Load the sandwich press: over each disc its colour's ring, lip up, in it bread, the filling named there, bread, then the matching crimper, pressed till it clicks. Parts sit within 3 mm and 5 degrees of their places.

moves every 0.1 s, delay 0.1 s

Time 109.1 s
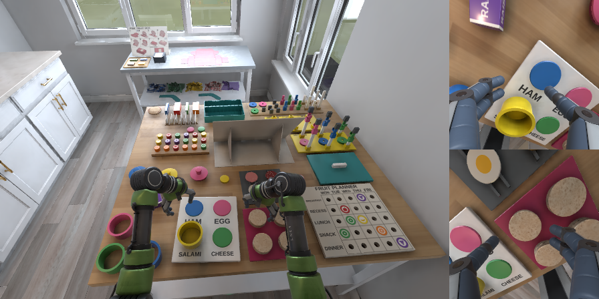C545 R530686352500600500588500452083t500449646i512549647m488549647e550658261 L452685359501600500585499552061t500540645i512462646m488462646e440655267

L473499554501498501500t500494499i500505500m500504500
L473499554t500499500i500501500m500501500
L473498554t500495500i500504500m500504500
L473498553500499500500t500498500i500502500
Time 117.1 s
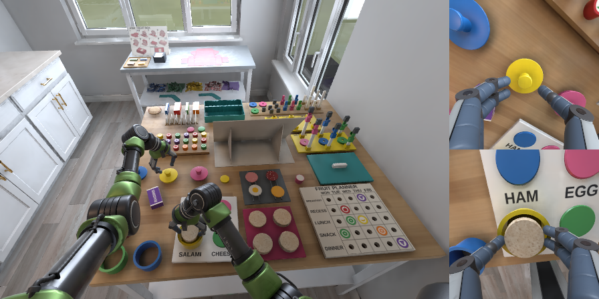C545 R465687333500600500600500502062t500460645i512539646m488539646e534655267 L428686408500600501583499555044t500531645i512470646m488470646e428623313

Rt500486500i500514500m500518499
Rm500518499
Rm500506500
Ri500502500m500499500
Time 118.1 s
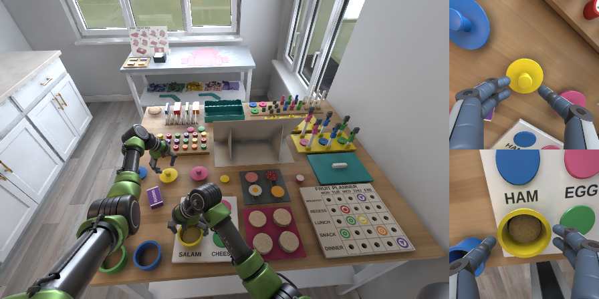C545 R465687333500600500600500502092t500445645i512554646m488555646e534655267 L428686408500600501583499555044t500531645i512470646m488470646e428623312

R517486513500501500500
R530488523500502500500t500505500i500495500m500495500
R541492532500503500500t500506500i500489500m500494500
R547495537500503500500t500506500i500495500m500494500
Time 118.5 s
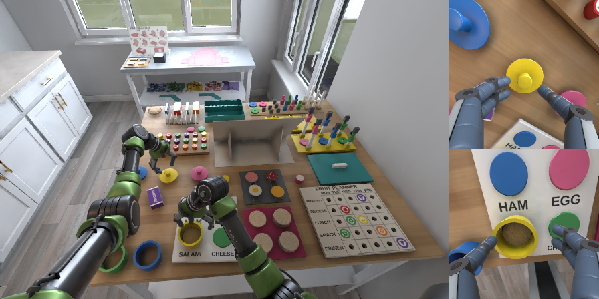C545 R472683339499600500600501500086t500448645i512551646m488551646e535654269 L428686408500600501583499555044t500531645i512470646m488470646e428623313

R550497539500503499500t500506500i500495500m500494500
R550498540500503499500t500501500i500499500m500499500
R550499540500503499500t500504500i500496500m500497500
R550500540500503500500i500497500m500497500
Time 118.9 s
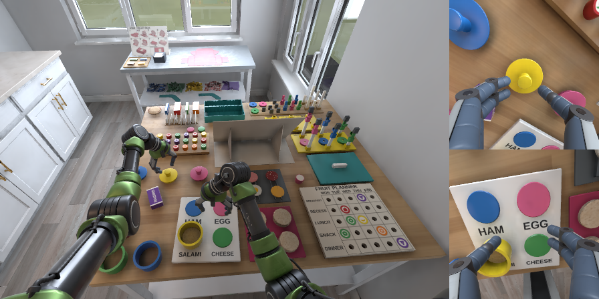C545 R490682353500600500600500496075t500453645i512545646m488546646e538653275 L428686408500600501583499555044t500531645i512470646m488470646e428623312

R551500540500503500500t500504500
R551499540500504500500t500501500m500499500
R551499540m500499500
R551499540501503499500
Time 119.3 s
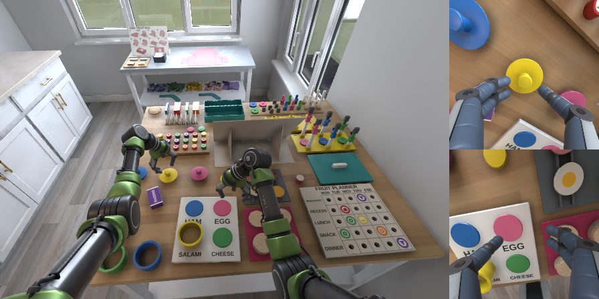C545 R508682368499600499600501492069t500457645i512543646m488543646e542650284 L428686408500600501583499555044t500531645i512470646m488470646e428623312

R550499540501503499500
R550499541501504499500
R550499541500504500500
R550499540500504500500
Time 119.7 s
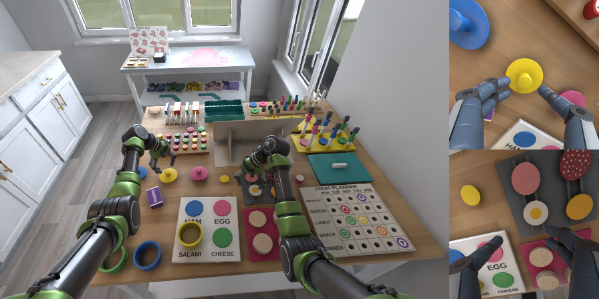C545 R526682383500600499599500488069t500456645i512543646m488543646e548644294 L428686408500600501583499555044t500531645i512470646m488470646e428623312

R550499539501503500500
R549500538501503499500
R545502536501503499500
R540505532
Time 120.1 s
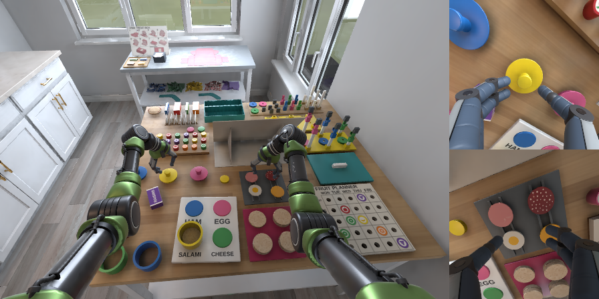C545 R544682398500600499599500484069t500456645i512543646m488543646e555635307 L428686407500600501583500555044t500531645i512470646m488470646e428623312

R529508522501502500500
R518508513
R508506505
hold
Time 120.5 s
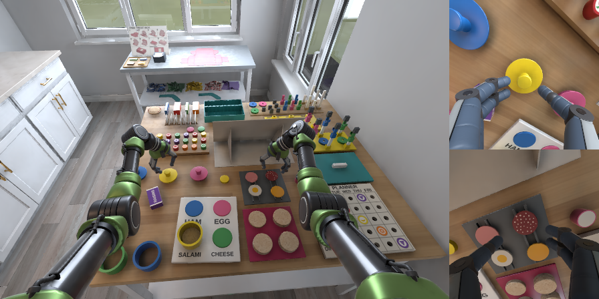C545 R554685406500600500598500482069t500456645i512543646m488543646e560624316 L428686407500600501583500555044t500531645i512470646m488470646e428623312

hold
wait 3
R499499498
R498498497
hold
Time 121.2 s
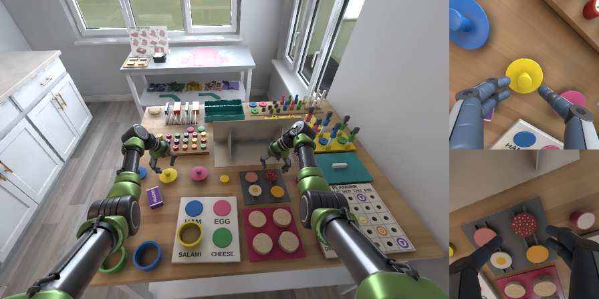C545 R554686406500600500598500482069t500456645i512543646m488543646e561624317 L428686407500600501583500555044t500531645i512470646m488470646e428623312

hold
hold
hold
R501503499500501500500
R501508500500502500500
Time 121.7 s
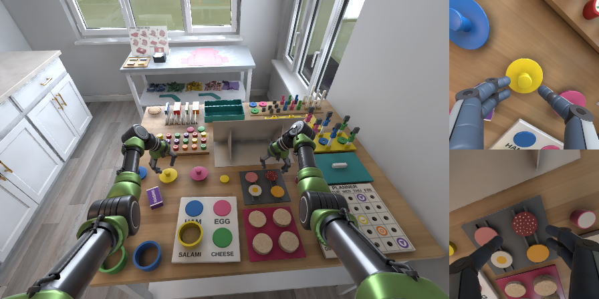C545 R554686406500600500598500482069t500456645i512543646m488543646e560624316 L428686407500600501583500555044t500531645i512470646m488470646e428623312

R501516500500503500500
R501523501500504500500
R501526500500504500500
R501524499
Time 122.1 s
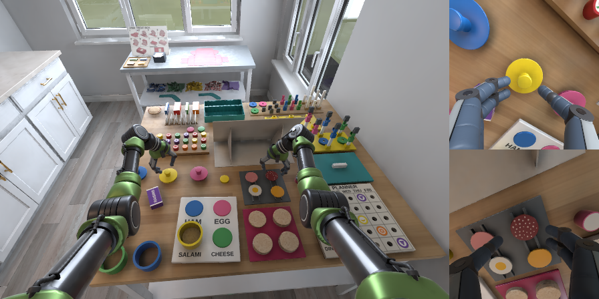C545 R554691407500600500598500479069t500456645i512543646m488543646e561623317 L428686407500600501583500555044t500531645i512470646m488470646e428623312

R500519498
R500513498
hold
hold
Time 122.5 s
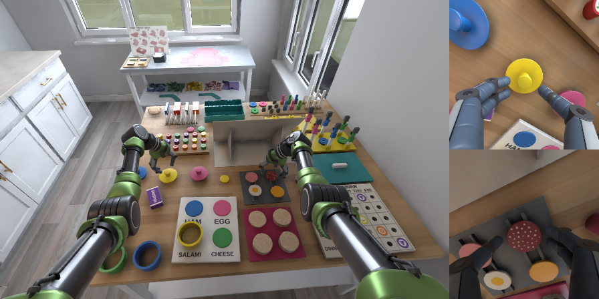C545 R555699407500600500597500476069t500456645i512543646m488543646e561619320 L428686407500600501583500555044t500531645i512470646m488470646e428623312

hold
Rt500505500i500496500m500495500
Rt500512500i500488500m500488500
Rt500512500i500488500m500488500
Rt500512500i500488500m500488500
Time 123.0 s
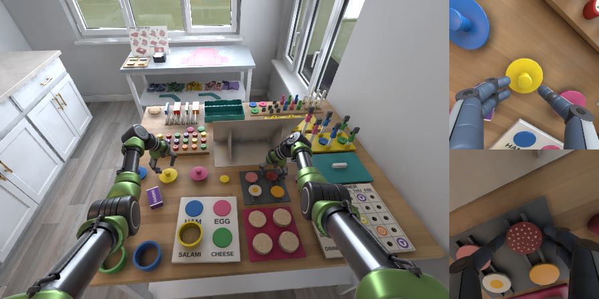C545 R555700407500600500597500476060t500461645i512538646m488539646e561619320 L428686407500600501583500555044t500531645i512470646m488470646e428623312

Rt500501500i500500499m500499500
Rt500504499i500499499m500498499
hold
R500499498t500505499i500496500m500496500
hold
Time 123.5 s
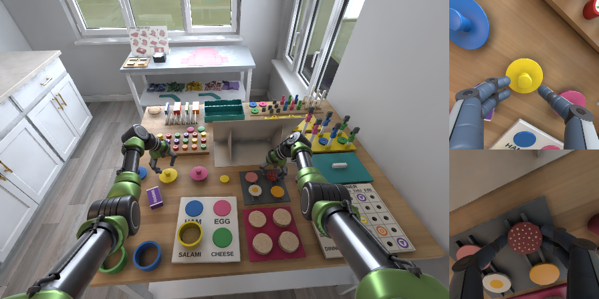C545 R555700407500600500597500476053t500465645i512535646m488535646e561619320 L428686407500600501583500555044t500531645i512470646m488470646e428623312

hold
hold
R499493497
R498486497
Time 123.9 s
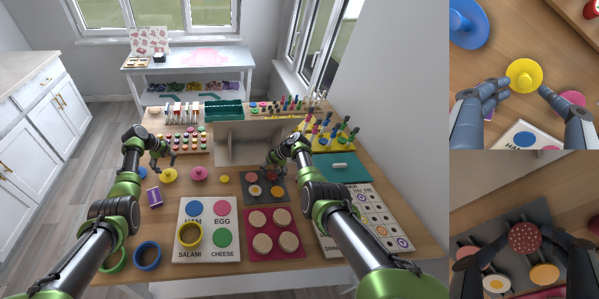C545 R555700407500600500597500476052t500466645i512534647m488535647e561618321 L428686407500600501583500555044t500531645i512470646m488470646e428623312

R492476492
R484469485500499500500
R473471475500498500500
R463477467500497500500
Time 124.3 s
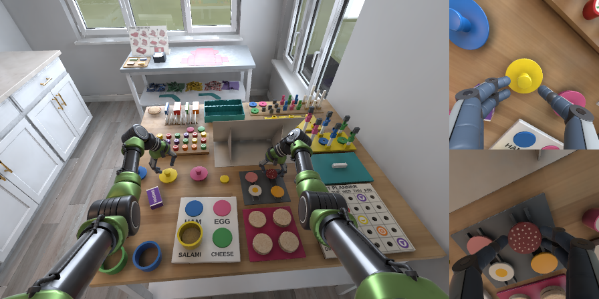C545 R552693405500600500597500477051t500466645i512534647m488534647e559626315 L428686407500600500583500555044t500531645i512470646m488470646e428623312

R457485462500496500500
R454490460500496500500
R453493460499496500500
R452494459499496500500
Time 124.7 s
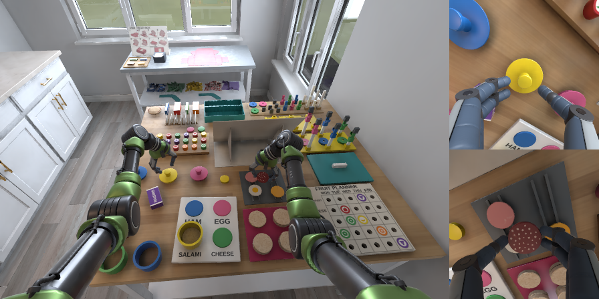C545 R540687395500600501598500480051t500466645i512533647m488534647e553638303 L428686407500600500583500555044t500531645i512470646m488470646e428623312

R452494459499496500500
R453494459500496500500
R453494460500496500500t500504500i500497500m500496499
R453494460500496501500
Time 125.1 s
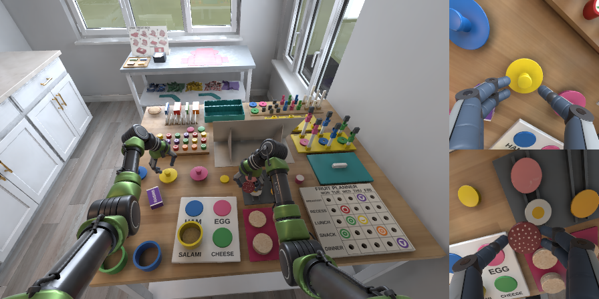C545 R520684379501600500599499486050t500466645i512533647m488534647e546646291 L428686408500600500583500555044t500531645i512470646m488470646e428623312

R453494460499496501500
R453494459499496501500
R453494459500496500500
R453495459500496500500
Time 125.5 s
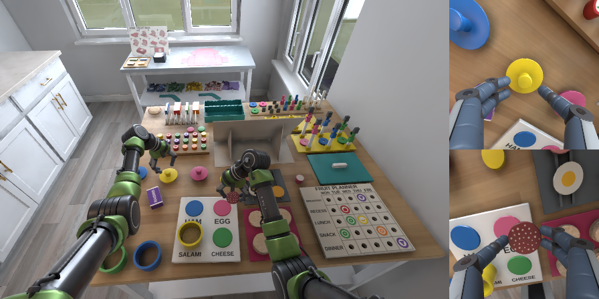C545 R503682364500600500600500491049t500466645i512533647m488533646e541651282 L428686408500600500583500555044t500531645i512470646m488470646e428623312

R453495460500496500500
R453494460500496501500
R454494460500496501500
R454494460500496501500
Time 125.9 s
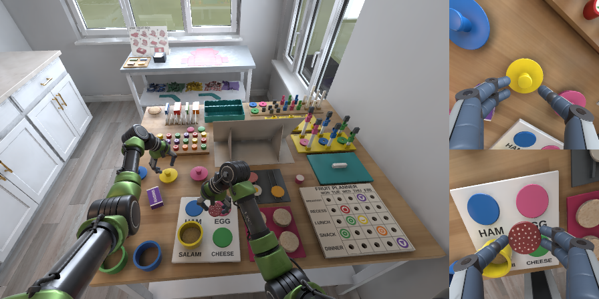C545 R485681350501600501600499496049t500467645i512533647m488533646e537653274 L428686408500600500583500555044t500531645i512470646m488470646e428623312

R457494462499496500500t500505499i500496499
R462495466499496500500
R472496475
R481497483
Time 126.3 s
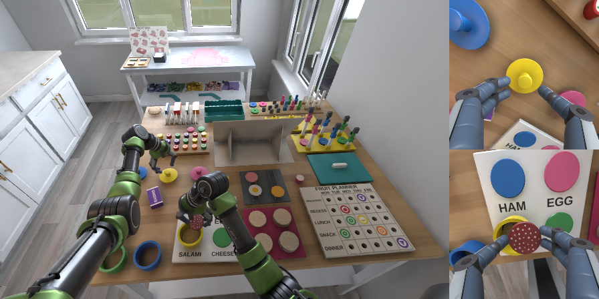C545 R469679337501600500600499501048t500467645i512532647m488533646e533654270 L428686408500600501583499555044t500531645i512470646m488470646e428623313

R491498491
R497499496
hold
hold
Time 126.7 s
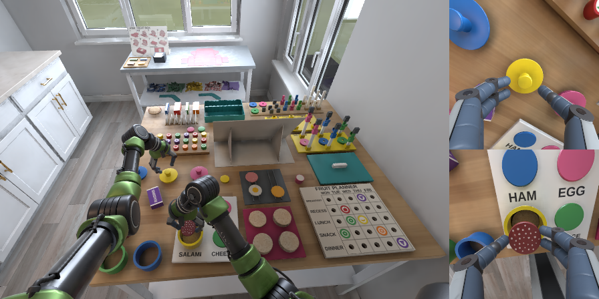C545 R464678332501600500600499502048t500467645i512532646m488533646e531654269 L428686408500600501583499555044t500531645i512470646m488470646e428623313

hold
hold
R502500500
hold
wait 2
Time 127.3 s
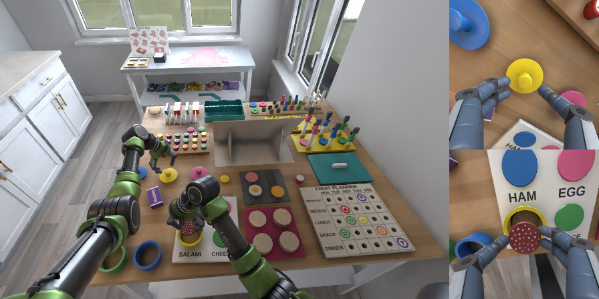C545 R464679333500600500600500502048t500468645i512532646m488533646e532654269 L428686408500600501583499555044t500531645i512470646m488470646e428623312

R501503499
R501508499
R501515499
R502518499
R502516499
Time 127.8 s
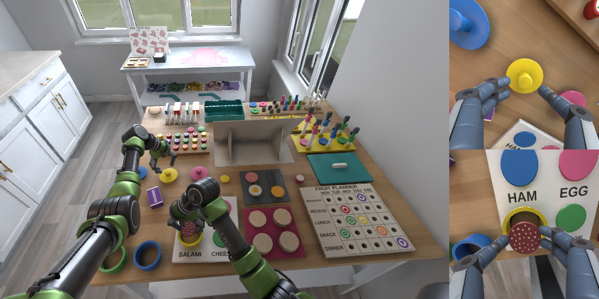C545 R464681333501600500600499502048t500468645i512532646m488533646e532654268 L428686408500600501583499555044t500531645i512470646m488470646e428623312

R501512499
hold
Rt500503500i500498500
R501500499t500501500i500499500m500499500
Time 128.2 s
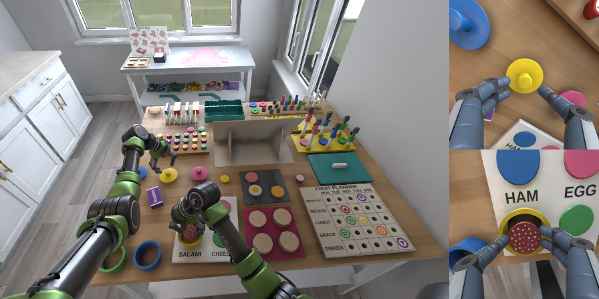C545 R464686333501600500600499502048t500468645i512532646m488533646e533654267 L428686408500600501583499555044t500531645i512470646m488470646e428623312

Rt500499500i500501500m500501500
Rt500498500i500502500m500502500
Rt500497500i500504500m500504500
Rt500496500i500505500m500505500
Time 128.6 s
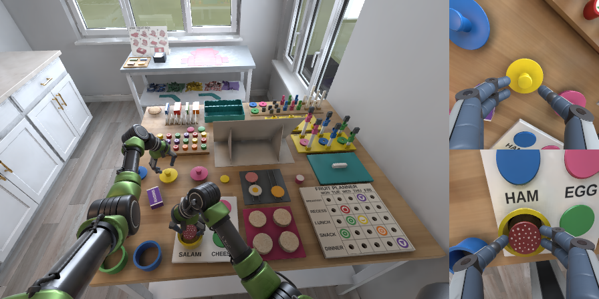C545 R465687333500600500600500502050t500466645i512533647m488534646e533655267 L428686408500600501583499555044t500531645i512470646m488470646e428623312

Rt500488500i500512500m500512500
Rt500486500i500513500m500512500
hold
Rm500505500
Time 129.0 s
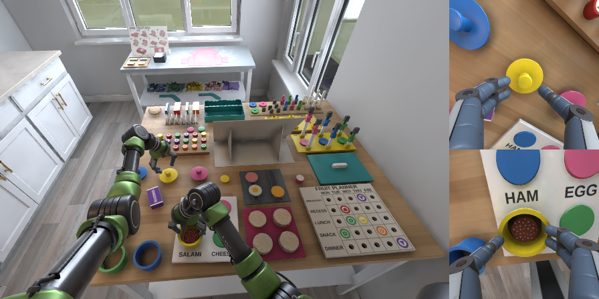C545 R465687333500600500600500502071t500456645i512544647m488544646e533655267 L428686408500600501583499555044t500531645i512470646m488470646e428623312

hold
hold
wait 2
R503494500m500499500
R507488501501501500500
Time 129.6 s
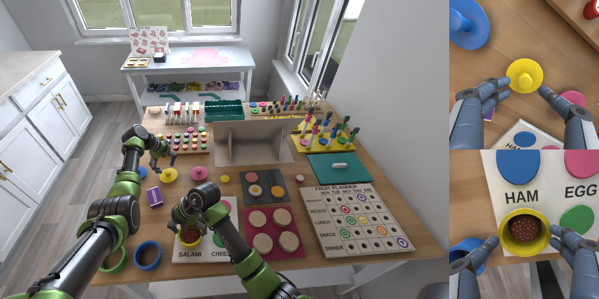C545 R465686333501600500600499502081t500450645i512548647m488549647e533655267 L428686408500600501583499555044t500531645i512470646m488470646e428623312

R522486505501506500500
R538488510500511500500t500499500i500501500m500501500
R552492514500515500500
R558495516500517500500
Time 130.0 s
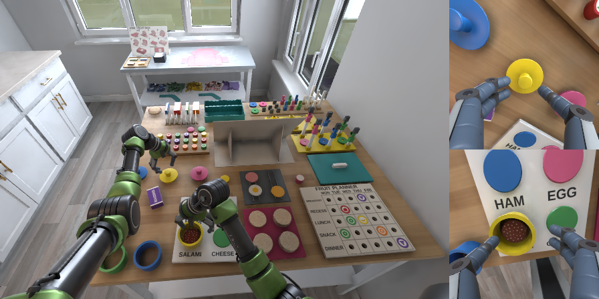C545 R474682335500600500600500493081t500450645i512549647m488548647e536655266 L428686408500600501583499555044t500531645i512470646m488470646e428623313

R562498516500517500500
R563499516500518500500
R564499517501518500500
R564500517501518499500
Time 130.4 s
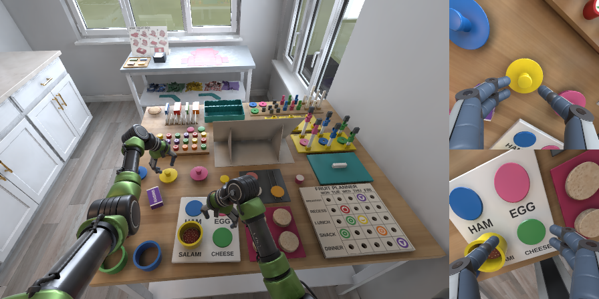C545 R496681342499600500596500471082t500450645i512549647m488549647e543657262 L428686408500600501583499555044t500531645i512470646m488470646e428623312

R563500517501518499500
R561502516500518499500
R557504516500517499500
R551506514500515499500
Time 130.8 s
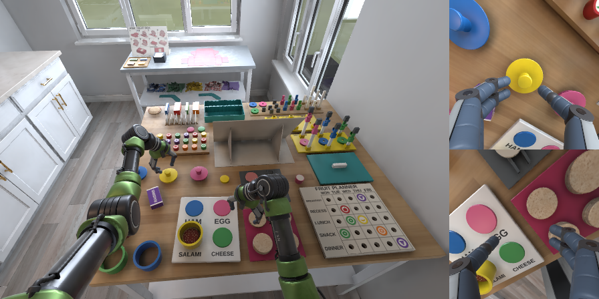C545 R518682348500600500587501450082t500450645i512549647m488549647e548658260 L428686408500600501583499555044t500531645i512470646m488470646e428623313

R537509510500511499500
R522510505501506500500
R510507501
R504503499500501500500
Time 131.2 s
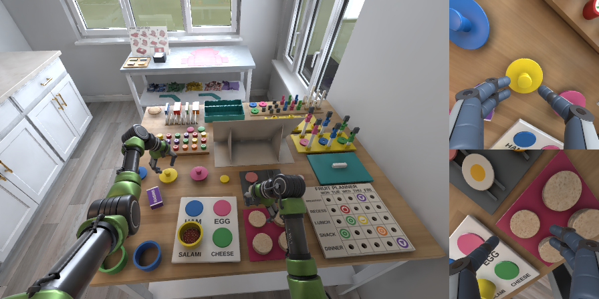C545 R531685352500600500580501440082t500450645i512549647m488549647e550658259 L428686408500600501583500555044t500531645i512470646m488470646e428623312

hold
R500500500
hold
hold
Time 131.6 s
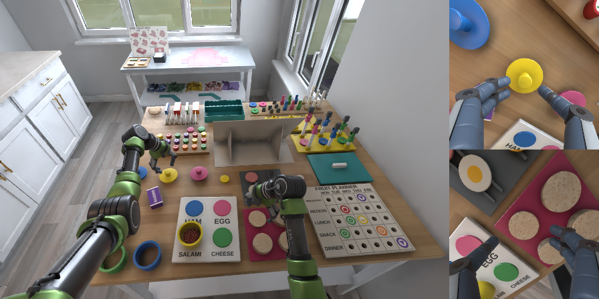C545 R531686352500600500579500439082t500450645i512549647m488549647e550658259 L428686408500600501583500555044t500531645i512470646m488470646e428623313

R500503499
R500508499
R499517499
R499524499500500499500
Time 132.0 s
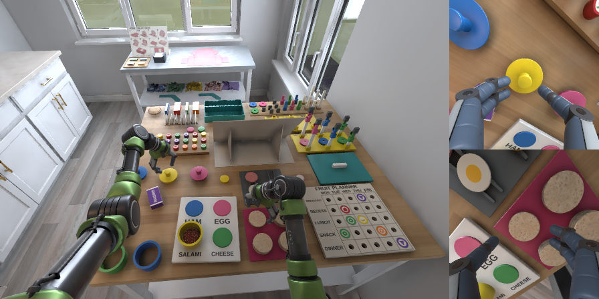C545 R531688352500600500579500439082t500450645i512549647m488549647e550658259 L428686408500600501583500555044t500531645i512470646m488470646e428623313

R499527499
R499525499
R500520499
R500514499
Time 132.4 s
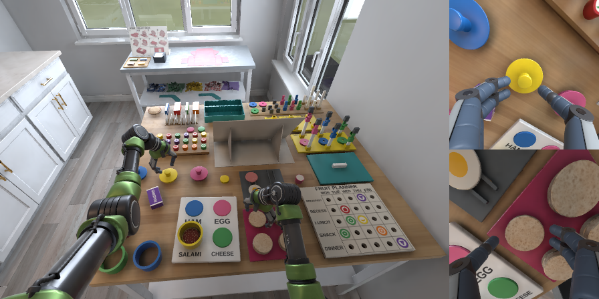C545 R531697352501600500579499439082t500450645i512549647m488549647e550658257 L428686408500600501583500555044t500531645i512470646m488470646e428623313

R500508499
hold
hold
Rt500505500i500496500m500496500
Rt500513500i500488500m500488500
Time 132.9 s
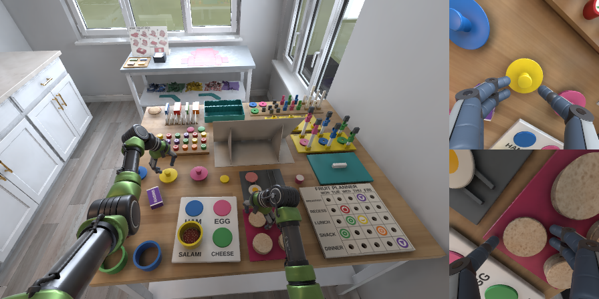C545 R531700352501600500579499439082t500450645i512549647m488549646e550659256 L428686408500600501583500555044t500531645i512470646m488470646e428623313

Ri500488500m500488500
Rt500512500i500488500m500488500
Rt500501500i500499500m500499500
Rt500504500i500498500m500497500
Rt500505500i500498500
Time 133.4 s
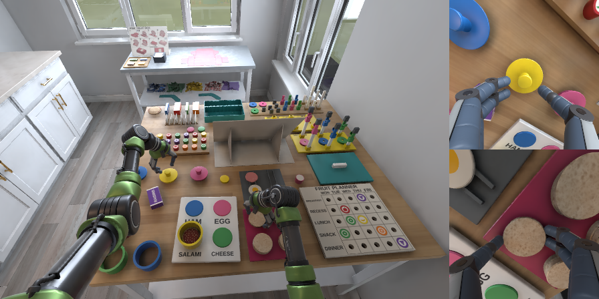C545 R531700352501600500579500439064t500460646i512540647m488541647e550659256 L428686408500600501583500555044t500531645i512470646m488470646e428623313

Rt500506500i500496500m500496500
hold
Rm500495500
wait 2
R501494499
R499488498t500506499i500496499
R492477497500498500500
R483470494500495500500
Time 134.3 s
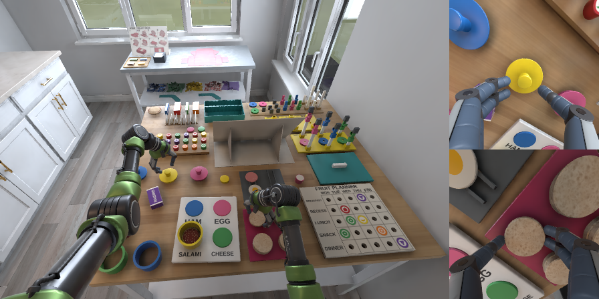C545 R530697352501600500579499439062t500461645i512540646m488540647e550659256 L428686408500600501583500555044t500531645i512470646m488470646e428623312

R470470490500491500500i500495500m500495500
R458475487500488501500
R449482484500485501500
R446486483500484501500
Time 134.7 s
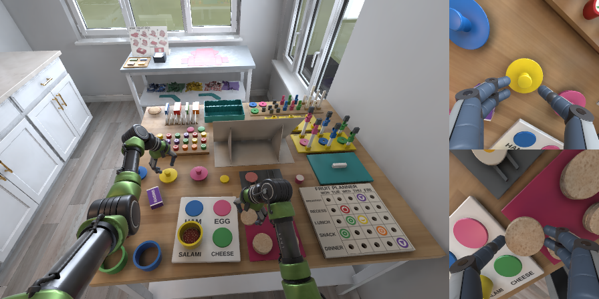C545 R521689349501600500585500447060t500462645i512539646m488539647e549658258 L428686408500600501583500555044t500531645i512470646m488470646e428623313

R444489483500483500500
R444490483500483500500
R443491482499483501500
R443491482499483501500
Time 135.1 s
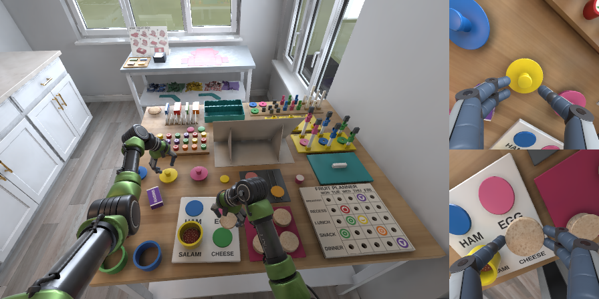C545 R498684343501600501595499468059t500462645i512538647m488539647e545658260 L428686408500600501583500555044t500531645i512470646m488470646e428623313

R443491482499483501500
R444490483500483501500t500505500i500496500m500495499
R448491483500485501500
R454492485500487501500
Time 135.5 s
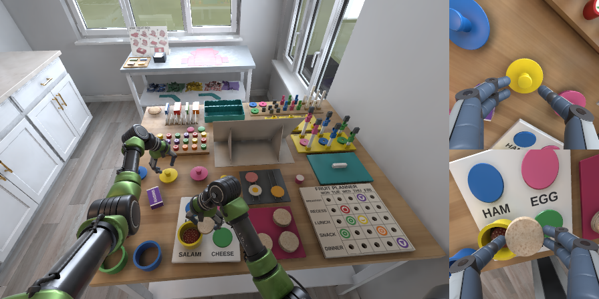C545 R477681336501600500599499489059t500462645i512538647m488538647e538656265 L428686408500600501583500555044t500531645i512470646m488470646e428623312

R466494488500490501500
R478496492500493501500
R490498495
R497498498
